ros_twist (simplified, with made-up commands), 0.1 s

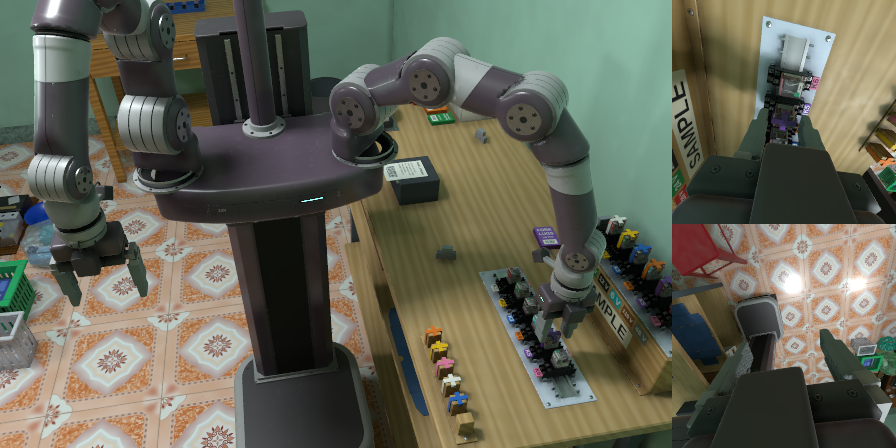R 306 -277 324, 0 0 -100, 0 -100 0, 94. L 342 512 80, -1 0 -100, 1 -100 0, 43. Base. Camera 985 2 985, -75 10 -65, 16 99 -3

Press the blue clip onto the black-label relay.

right_twist: {linear: {x: 0.000, y: 0.000, z: 0.000}, angular: {x: 0.00, y: 0.00, z: 0.00}}
right_gripper: {position: 0.094}
left_twist: {linear: {x: 0.018, y: -0.047, z: 0.091}, angular: {x: 0.00, y: 0.00, z: 0.00}}
left_gripper: {position: 0.043}
cmd_vel: {linear: {x: 0.000, y: 0.000}, angular: {z: 0.00}}
